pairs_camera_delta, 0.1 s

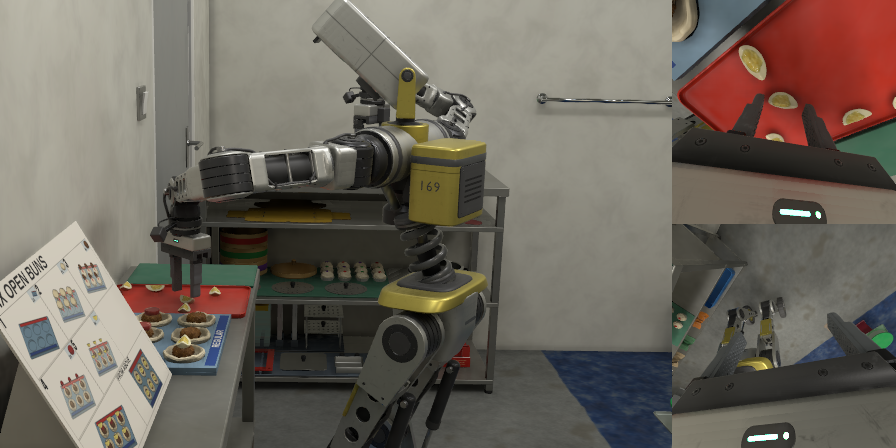R 90 -191 2280, -3 98 21, 52 -17 84, 110. L -316 135 1846, -3 98 21, -73 -16 66, 52. Camera 1429, 3 -98 -21

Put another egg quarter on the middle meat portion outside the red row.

R: position x=+0 y=+0 z=+0 | L: position x=+0 y=+13 z=+3 rotation rx=+0.1 ry=+0.0 rz=+0.1
